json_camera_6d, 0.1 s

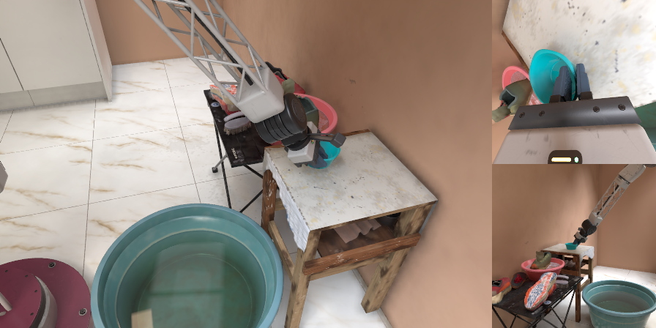R 189 -11 895, 60 49 64, -22 86 -45, 12. Camera 746, 1 -76 -65
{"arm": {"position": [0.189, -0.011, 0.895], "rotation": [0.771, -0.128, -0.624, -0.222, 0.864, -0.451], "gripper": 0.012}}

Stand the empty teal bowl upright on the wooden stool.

{"arm": {"position": [0.189, -0.010, 0.896], "rotation": [0.771, -0.128, -0.624, -0.222, 0.864, -0.452], "gripper": 0.009}}
